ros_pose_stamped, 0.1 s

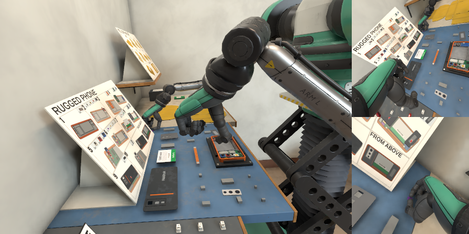R 595 -270 -5, -2 15 -99, 99 13 0, 0, tips 17 35 106, 19 55 107, 6 43 74, -10 40 65, -21 39 59. L 400 199 166, -11 -11 -99, -75 66 1, 36, tips 15 -12 112, 15 -82 113, 6 -44 74, -9 -40 66, -21 -39 60. Base. Camera 450 574 349, 3 -95 -32, -100 0 -8
right_pose: {position: {x: 0.5951, y: -0.2700, z: -0.0051}, orientation: {x: -0.657, y: -0.750, z: -0.050, w: 0.057}}
right_gripper: {position: 0.0000}
right_thumb: {thumb_x: 0.0171, thumb_y: 0.0351, thumb_z: 0.1056}
right_index: {index_x: 0.0187, index_y: 0.0553, index_z: 0.1073}
right_middle: {middle_x: 0.0065, middle_y: 0.0435, middle_z: 0.0739}
right_ring: {ring_x: -0.0097, ring_y: 0.0401, ring_z: 0.0654}
right_little: {little_x: -0.0215, little_y: 0.0390, little_z: 0.0594}
left_pose: {position: {x: 0.4005, y: 0.1986, z: 0.1657}, orientation: {x: 0.412, y: -0.908, z: 0.029, w: 0.073}}
left_gripper: {position: 0.0358}
left_thumb: {thumb_x: 0.0150, thumb_y: -0.0121, thumb_z: 0.1115}
left_index: {index_x: 0.0152, index_y: -0.0822, index_z: 0.1127}
left_middle: {middle_x: 0.0060, middle_y: -0.0438, middle_z: 0.0740}
left_ring: {ring_x: -0.0095, ring_y: -0.0403, ring_z: 0.0660}
left_little: {little_x: -0.0208, little_y: -0.0391, little_z: 0.0599}
base: {forward: 0.0000, left: 0.0000, turn_left: 0.000}

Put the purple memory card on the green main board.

right_pose: {position: {x: 0.5946, y: -0.2700, z: 0.0006}, orientation: {x: -0.657, y: -0.750, z: -0.050, w: 0.057}}
right_thumb: {thumb_x: 0.0180, thumb_y: 0.0379, thumb_z: 0.1049}
right_index: {index_x: 0.0187, index_y: 0.0540, index_z: 0.1067}
right_middle: {middle_x: 0.0064, middle_y: 0.0435, middle_z: 0.0714}
right_ring: {ring_x: -0.0097, ring_y: 0.0401, ring_z: 0.0624}
right_little: {little_x: -0.0210, little_y: 0.0394, little_z: 0.0570}
left_pose: {position: {x: 0.4006, y: 0.1984, z: 0.1657}, orientation: {x: 0.412, y: -0.908, z: 0.029, w: 0.073}}
left_gripper: {position: 0.0362}
left_thumb: {thumb_x: 0.0150, thumb_y: -0.0116, thumb_z: 0.1123}
left_middle: {middle_x: 0.0060, middle_y: -0.0439, middle_z: 0.0736}
left_ring: {ring_x: -0.0095, ring_y: -0.0404, ring_z: 0.0654}
left_little: {little_x: -0.0206, little_y: -0.0390, little_z: 0.0600}
base: {forward: 0.0000, left: -0.0001, turn_left: 0.000}
